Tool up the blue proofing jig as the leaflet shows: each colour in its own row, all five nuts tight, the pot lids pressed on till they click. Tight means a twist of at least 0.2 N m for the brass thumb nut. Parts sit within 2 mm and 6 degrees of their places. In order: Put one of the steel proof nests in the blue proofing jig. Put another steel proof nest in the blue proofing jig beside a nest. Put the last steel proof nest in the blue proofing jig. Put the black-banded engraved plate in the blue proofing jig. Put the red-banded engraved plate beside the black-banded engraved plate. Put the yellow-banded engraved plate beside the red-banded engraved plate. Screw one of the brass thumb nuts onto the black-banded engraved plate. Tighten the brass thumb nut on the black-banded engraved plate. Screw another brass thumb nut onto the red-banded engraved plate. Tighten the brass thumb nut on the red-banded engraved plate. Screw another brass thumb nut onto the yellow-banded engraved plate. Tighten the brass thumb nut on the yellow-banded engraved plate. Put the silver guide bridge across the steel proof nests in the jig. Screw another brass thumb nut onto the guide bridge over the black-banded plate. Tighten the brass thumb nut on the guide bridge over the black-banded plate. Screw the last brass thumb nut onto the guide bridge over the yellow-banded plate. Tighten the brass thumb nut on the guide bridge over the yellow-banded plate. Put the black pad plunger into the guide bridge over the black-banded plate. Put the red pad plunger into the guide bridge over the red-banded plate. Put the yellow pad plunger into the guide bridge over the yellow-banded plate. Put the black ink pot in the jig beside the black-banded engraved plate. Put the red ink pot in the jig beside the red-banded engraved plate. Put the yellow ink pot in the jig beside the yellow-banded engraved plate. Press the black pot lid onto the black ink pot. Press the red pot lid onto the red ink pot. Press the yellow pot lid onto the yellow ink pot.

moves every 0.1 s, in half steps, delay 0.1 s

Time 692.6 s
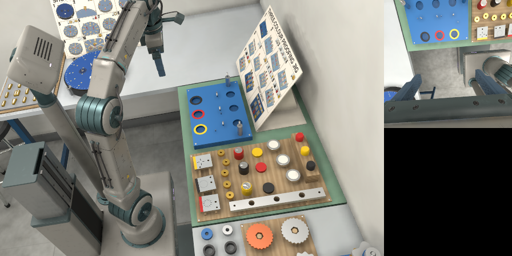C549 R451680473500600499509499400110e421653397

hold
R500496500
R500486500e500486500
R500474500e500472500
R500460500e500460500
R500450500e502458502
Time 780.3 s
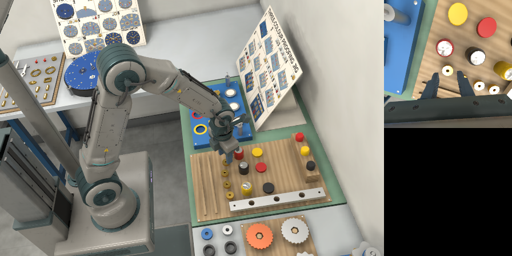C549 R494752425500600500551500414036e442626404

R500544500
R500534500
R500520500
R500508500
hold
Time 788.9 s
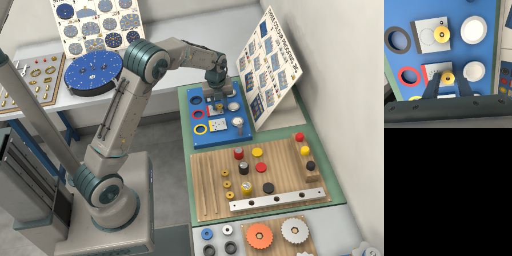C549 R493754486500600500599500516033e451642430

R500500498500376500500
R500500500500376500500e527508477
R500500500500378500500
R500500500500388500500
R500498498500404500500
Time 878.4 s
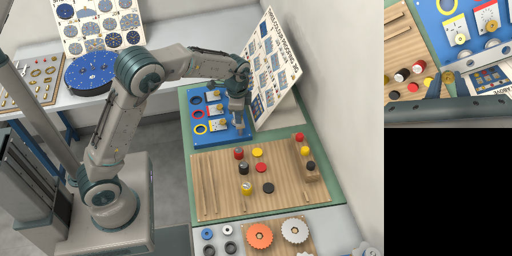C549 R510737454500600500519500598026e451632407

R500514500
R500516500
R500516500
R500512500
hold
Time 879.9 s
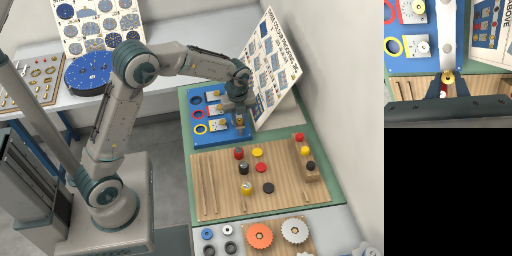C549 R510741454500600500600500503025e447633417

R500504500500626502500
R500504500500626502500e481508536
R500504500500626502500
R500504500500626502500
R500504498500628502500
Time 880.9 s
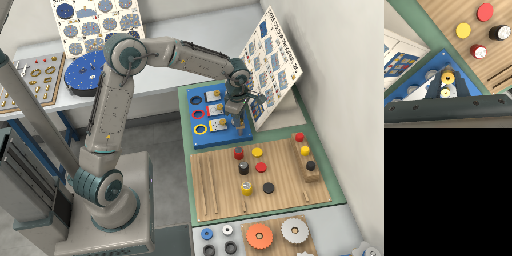C549 R510741454500600500441500419025e437636433

R500504498500624500500
R500504498498616502500
R498504498498598502500e483522536
R498502500498560500500
R498504500500518500510
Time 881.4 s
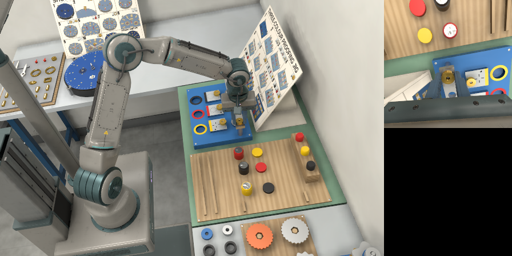C549 R510741454500600500400500509025e433641442

R500504498500468500508
R500502498500426500500
R500498500500396500500
R500498500500382500500
R500498500500378500500
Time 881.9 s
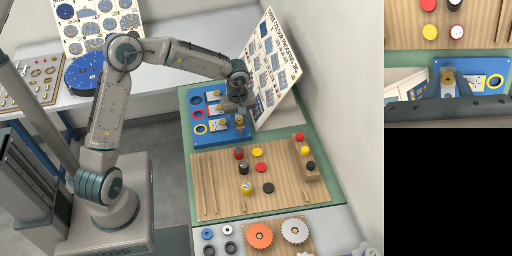C549 R510742454500600500404499473033e435639438

R500498500500376500500e516486468
R500498500500376500500
R500500500500376500500
R502500500502376500500
R500500498500376500500
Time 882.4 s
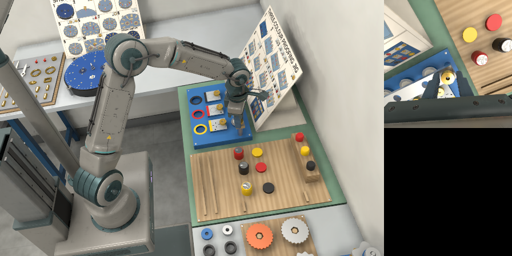C549 R510742454500600499481499402033e439635430

R500500500500376500500
R500498500500376500500e516492474
R500498500500376500500
R500500500500376500500
R500500500500376500500
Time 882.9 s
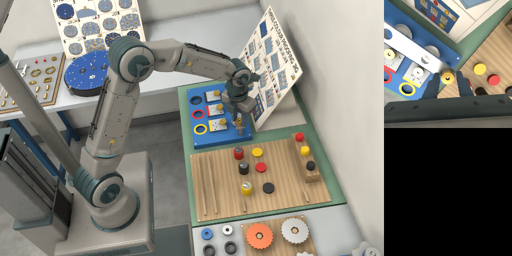C549 R510741454500600500580500440033e444633422

R500500500500376500500
R500500500500376500500
R500500500502376500500e516500474
R500498498502376500500
R498498500500378500500
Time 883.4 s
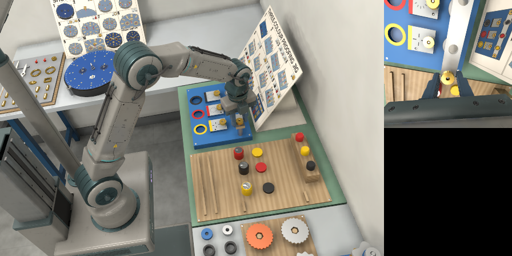C549 R510742454499600500589501545033e449633414

R500500500500386498500
R500500500500404500500
R500500498500442500500
R500500500500478500500
hold
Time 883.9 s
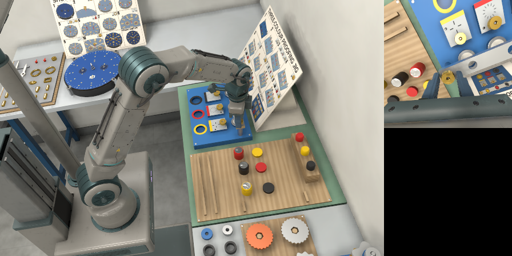C549 R510741454499600500521500598033e453633408

hold
R500500500500538500467
R500500500500578500500
R500500500500606500500
R500500500500618500500e478498531
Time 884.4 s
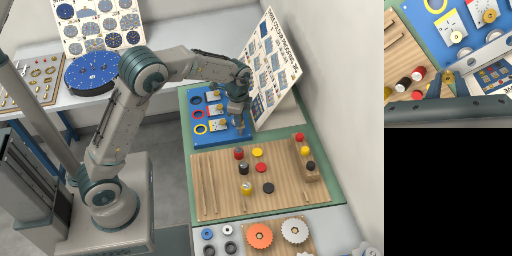C549 R510742454500600500544500590025e452633410

R500500500500624500500
R500500500500626500500
R500500500500624500500
R500500500500624500500
R500500500500624500500
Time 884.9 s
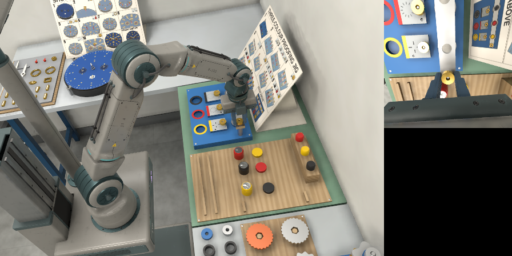C549 R510742454500600500600500502025e447633417

R500500500500624500500e479504534
R500500500500624500500
R500500500500624500500
R500500500500624500500
R500500498500624500500
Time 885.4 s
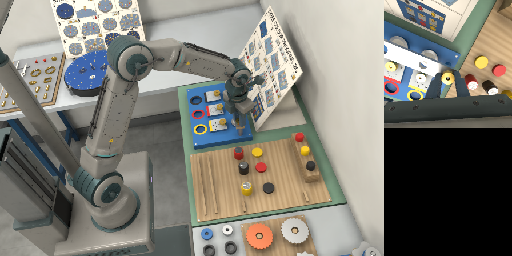C549 R510742454500600500546500411025e442634425

R500500498500624500500e481510536
R500500498500626500500
R500500498500626500500
R500500498500624500500
R500500498500624500500
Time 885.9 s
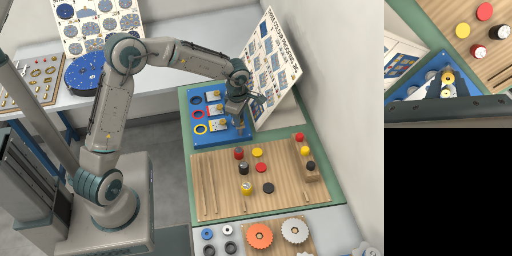C549 R510741454500600500440500420025e437636433

R500500500500622500500e478522539
R500500500500612500500
R500500500500596500500
R500500500500560500500
R500500500500516500510
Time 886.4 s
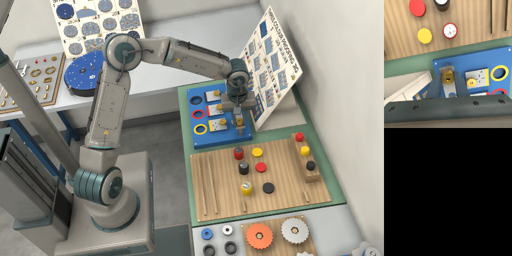C549 R510741454500600500400500509024e433641442

R500500500500466500509
R500500500500424500500
R500500498500396500500
R500500498500382500500e516482468
R500500500500376500500
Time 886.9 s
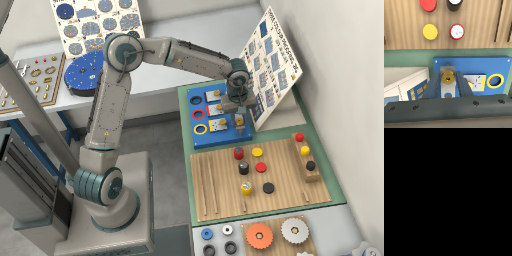C549 R510742454500600500404500474033e435639438

R500500500500376500500
R500498500500376500500
R500498500500376500500
R500500500500376500500
R500500500500376500500e516492472
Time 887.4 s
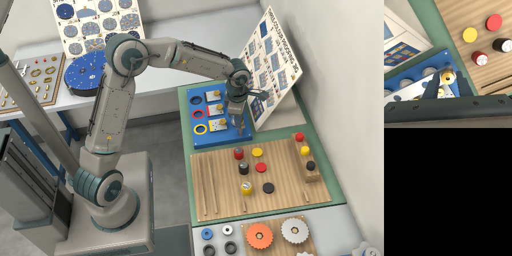C549 R510742454500600499481499402033e440635429

R500500500500376500500
R500498500500376500500
R500500500500376500500
R500500500500376500500
R498500500500376500500
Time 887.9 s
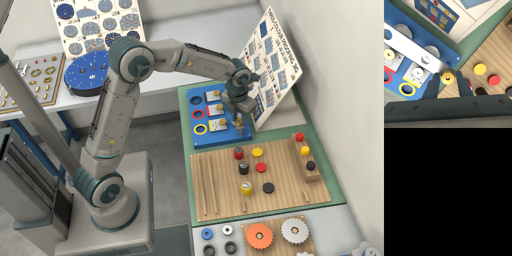C549 R510742454500600499580500440033e444633421

R500498498500376500500e516496474
R500500498500376500500
R500500502502376500500
R500500500502376500500
R500498498500378500500
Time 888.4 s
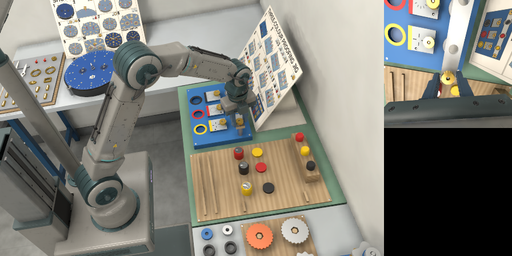C549 R510742454500600500589500545033e449633414

R500500500500386500500
R500500500500404500500e510502483
R500500500500442500500
R498500500500478500500
hold
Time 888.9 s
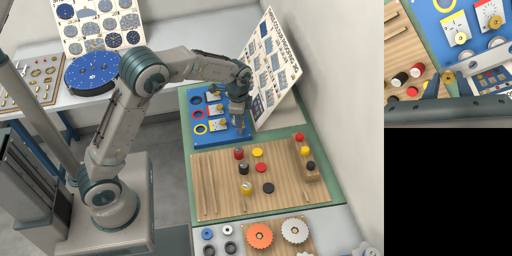C549 R510742454499600500521500598033e453633409

hold
R500500500500538500467
R500500500500578500500
R500500500500606500500
R500500500500618500500
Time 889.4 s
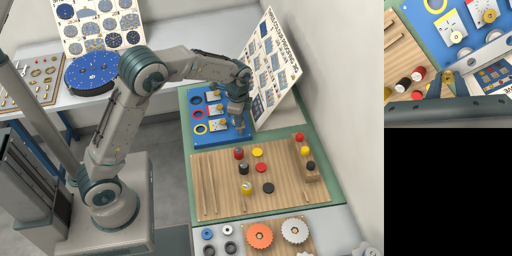C549 R510742454499600500544500590024e452633410

R500500500500624500500
R500500500500624500500
R500500500500624500500e477502533
R500500500500624500500
R500500500500624502500
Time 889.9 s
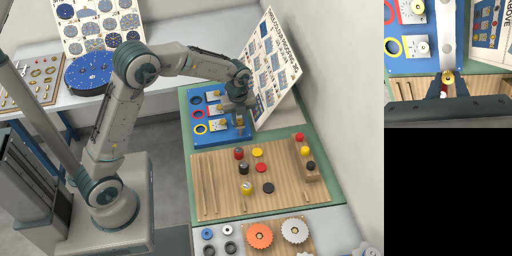C549 R510742454500600500600500503024e447633417

R500500500500624502500
R500500500500624502500
R500500500500626502500
R500500500500626500500e481508536
R500500500500624500500
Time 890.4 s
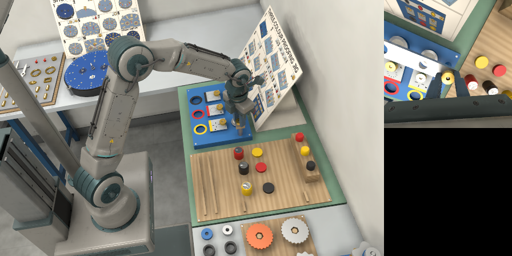C549 R510742454500600500546500411024e443634424

R500500500500624500500
R500500498500624500500
R500500498500624500500e479514537
R500500498500624502500
R500500498500624502500
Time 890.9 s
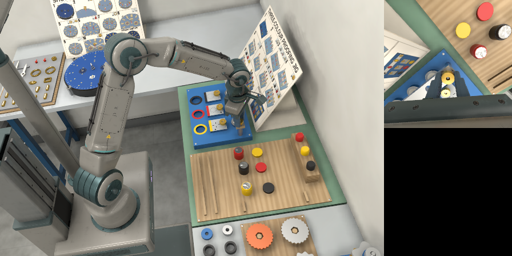C549 R510742454500600500440500420024e437637433

R500500498500622502500
R500500500498614500500
R500500500498596502500
R500500500500558502500e489516525
R500500500500516500510
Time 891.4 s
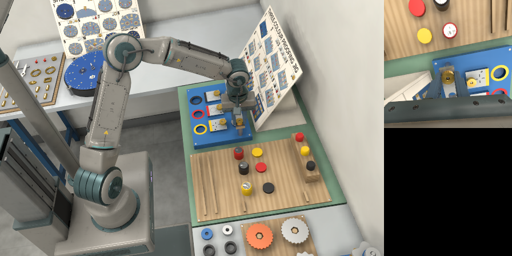C549 R510742454500600500400500510024e433641442

R500500498500462500509
R500500498500418500500
R500500498500390500500
R500500500500378500500
R498500500500376500500
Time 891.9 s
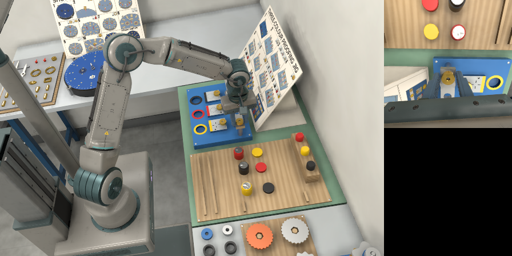C549 R510742454500600500404500470033e435639439

R500498500500376500500
R500498500500376500500
R500500500500376500500
R500500500500376500500e516490472
R500500500500376500500
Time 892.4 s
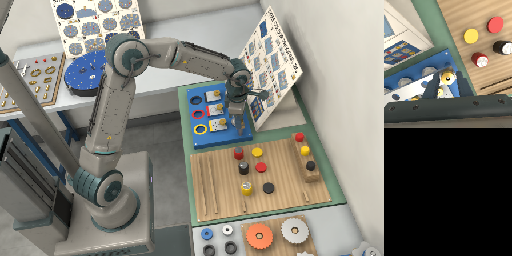C549 R510742454500600499485499401033e440635429

R500500500500376500500
R500498500500376500500
R500498500500376500500
R500500500500376500500
R500500500500376500500e516498474
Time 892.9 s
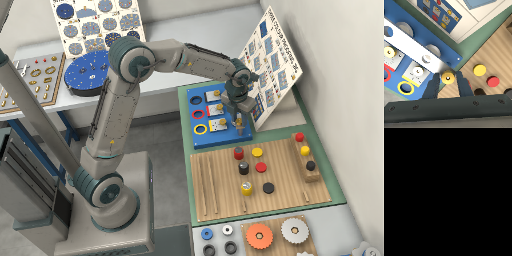C549 R510742454500600499582500443033e445633421

R500500500500376500500
R500500500500376500500
R500500498500376500500
R500498500500376500500
R498498500500376500500
